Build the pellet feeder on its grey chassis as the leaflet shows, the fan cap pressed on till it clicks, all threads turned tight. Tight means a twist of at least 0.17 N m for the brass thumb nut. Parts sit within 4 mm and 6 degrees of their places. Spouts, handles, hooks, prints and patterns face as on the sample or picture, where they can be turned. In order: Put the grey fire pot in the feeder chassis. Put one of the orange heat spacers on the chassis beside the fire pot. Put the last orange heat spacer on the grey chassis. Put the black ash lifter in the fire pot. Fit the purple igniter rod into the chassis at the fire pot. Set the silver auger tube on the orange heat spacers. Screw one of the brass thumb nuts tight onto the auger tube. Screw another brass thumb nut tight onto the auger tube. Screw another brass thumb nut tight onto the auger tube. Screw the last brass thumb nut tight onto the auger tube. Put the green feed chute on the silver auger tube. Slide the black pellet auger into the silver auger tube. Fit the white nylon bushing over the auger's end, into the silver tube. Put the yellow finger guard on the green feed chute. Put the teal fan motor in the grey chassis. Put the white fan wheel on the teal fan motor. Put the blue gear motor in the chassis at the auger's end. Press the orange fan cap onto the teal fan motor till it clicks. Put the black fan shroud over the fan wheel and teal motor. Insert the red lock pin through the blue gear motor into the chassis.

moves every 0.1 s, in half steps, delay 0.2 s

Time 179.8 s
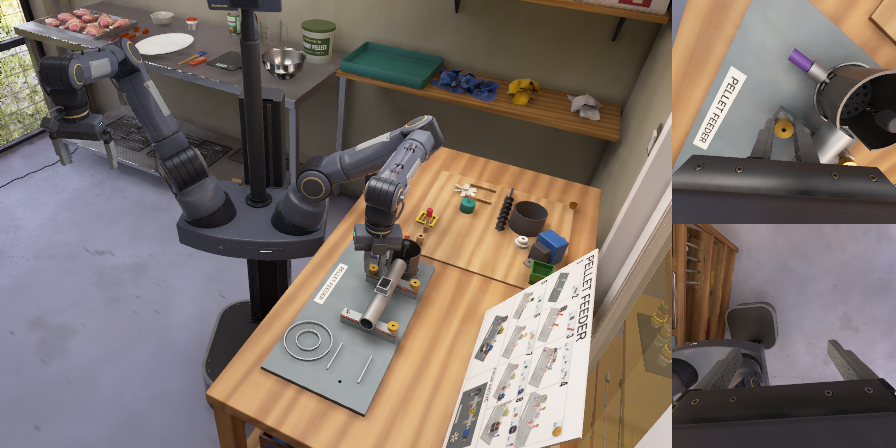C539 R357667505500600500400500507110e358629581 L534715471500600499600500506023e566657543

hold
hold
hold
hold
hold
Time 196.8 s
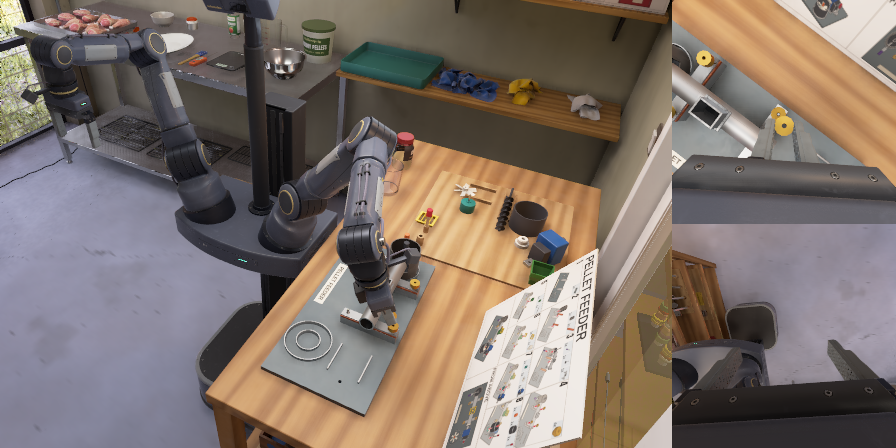C539 R339667535500600500410500544110e368629604 L538702423537593509514504401022e527636495

L414506564502446483500
L427518557502450483500e489504481
L452534536500468488500e499512478
L481542515
L497528504
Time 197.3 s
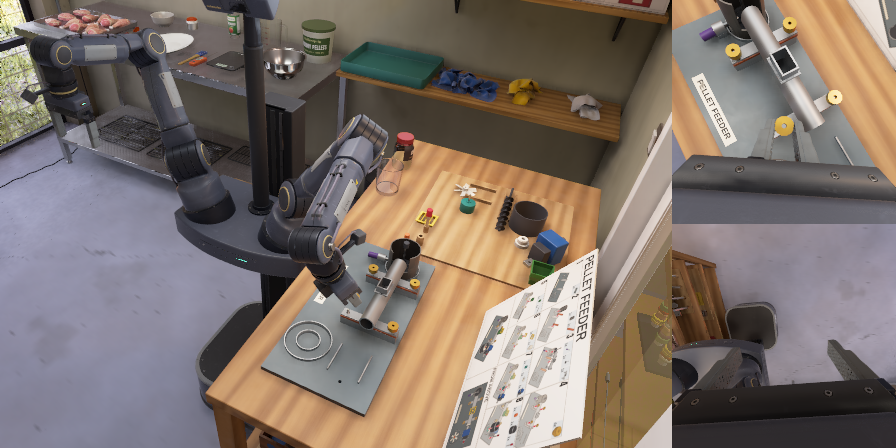C539 R338667535500600500410500544110e368629604 L519704437542587527554500416022e522634493

L501510502
L501500502
hold
hold
hold
L501504502499500503500
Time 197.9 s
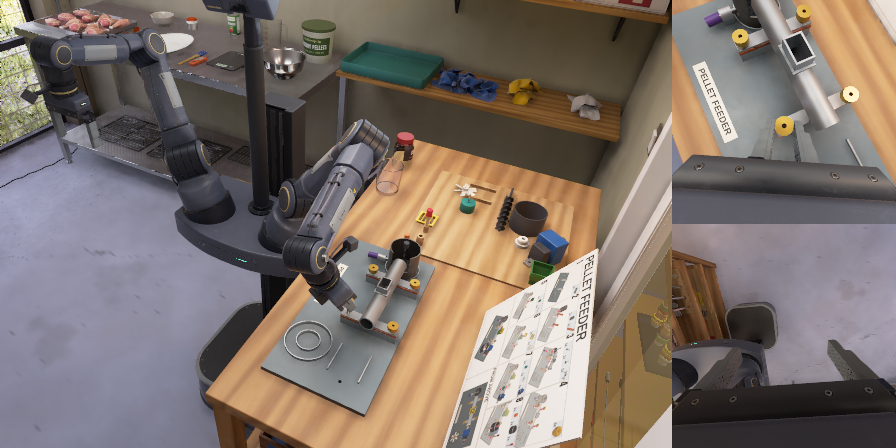C539 R339667535500600500410500544110e368629604 L518709437542587527556499417022e522636490

L500510500
L501514502
L499514503498500501500
L499514503
L501512502
L501508502
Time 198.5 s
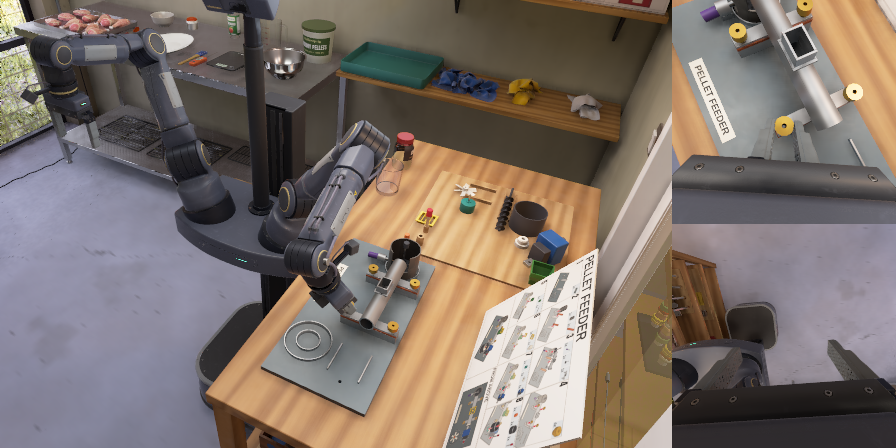C539 R339667535500600500410500544110e368629604 L518712437541587527556500417022e523637490

hold
hold
L501500502500500500512
hold
hold
hold
